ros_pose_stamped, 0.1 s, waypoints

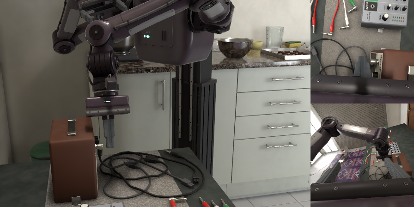R 369 1 450, 31 91 -27, 89 -38 -25, 110. L 586 242 140, 20 30 -93, 81 -58 -1, 0. Camera 1159 917 505, -71 -64 -28, -67 74 0
right_pose: {position: {x: 0.3687, y: 0.0008, z: 0.4496}, orientation: {x: -0.702, y: -0.374, z: -0.442, w: 0.415}}
right_gripper: {position: 0.1100}
left_pose: {position: {x: 0.5856, y: 0.2422, z: 0.1396}, orientation: {x: -0.875, y: -0.449, z: -0.161, w: 0.088}}
left_gripper: {position: 0.0000}

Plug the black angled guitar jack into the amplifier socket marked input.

right_pose: {position: {x: 0.3663, y: 0.0020, z: 0.4506}, orientation: {x: -0.701, y: -0.375, z: -0.443, w: 0.414}}
left_pose: {position: {x: 0.5409, y: 0.2574, z: 0.1751}, orientation: {x: -0.877, y: -0.447, z: -0.159, w: 0.079}}
left_gripper: {position: 0.0350}
